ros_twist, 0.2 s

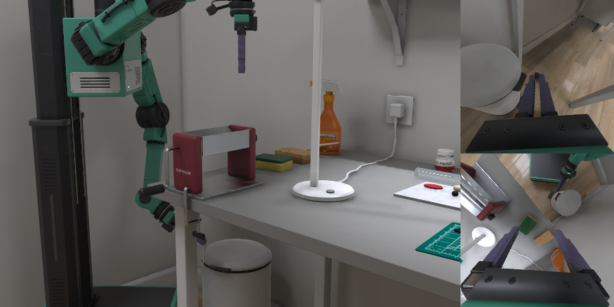R 441 -93 1019, 0 0 -100, 0 100 0, 80. L 310 63 462, 80 -21 -56, -7 -96 26, 8. Camera 456 -1549 1080, -3 98 -20, 100 3 -1

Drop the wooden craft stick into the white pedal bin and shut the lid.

right_twist: {linear: {x: -0.001, y: 0.000, z: -0.101}, angular: {x: 0.00, y: 0.00, z: 0.00}}
right_gripper: {position: 0.080}
left_twist: {linear: {x: 0.001, y: -0.001, z: -0.100}, angular: {x: 0.00, y: 0.00, z: 0.00}}
left_gripper: {position: 0.000}
